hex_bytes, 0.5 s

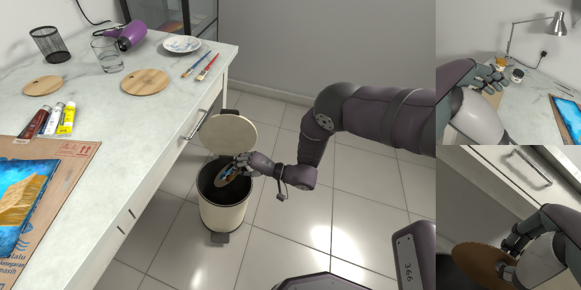R 84 700 464, -66 70 28, -63 -72 28, 0, tips 14 34 139, 21 47 140, 4 47 139, -12 46 136, -28 46 121. L -252 121 -340, -24 53 81, 96 2 27, 114, tips 15 24 137, 21 -109 141, 4 -109 141, -13 -110 136, -28 -111 118. Camera 1148, 1 76 65, 100 -2 0

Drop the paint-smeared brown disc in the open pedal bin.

7F97F481D800800800FFF7FE79181E81A8548317FB81F81680880480F800800800800800800800800800000800800800800800800800800800800800800800800800
